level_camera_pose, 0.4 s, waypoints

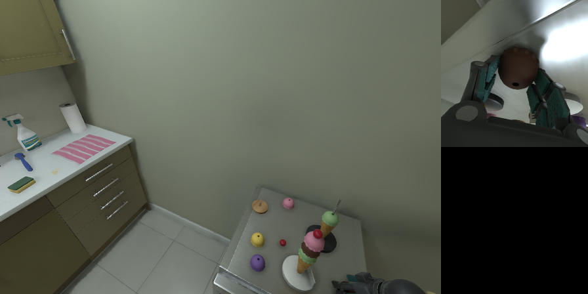R 465 822 297, -14 88 44, -96 0 -29, 59. Base. Camera 850, 0 56 83, 100 0 0
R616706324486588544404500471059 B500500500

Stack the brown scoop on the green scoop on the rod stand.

R617703325487589545404500472056
